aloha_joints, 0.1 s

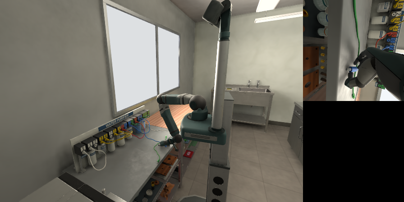R joints 27 88 127 -91 -61, 359 -174 4, 21 -69 -69, 95 30 -1, 17, tips 17 23 107, 17 68 108, 6 43 74. Torso joints 794. Base. Camera -6 1002 768, 37 -90 -25, -93 -37 -4
[0.464, 1.532, 2.218, -1.586, -1.059, 0.18, 0.017, 0.023, 0.107, 0.017, 0.068, 0.108, 0.006, 0.043, 0.074, 0.794, 0.000, 0.000, 0.000]

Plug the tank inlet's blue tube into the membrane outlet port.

[0.412, 1.490, 2.244, -1.504, -0.960, 0.15, 0.017, 0.027, 0.105, 0.018, 0.062, 0.106, 0.006, 0.043, 0.073, 0.794, 0.000, 0.000, 0.000]
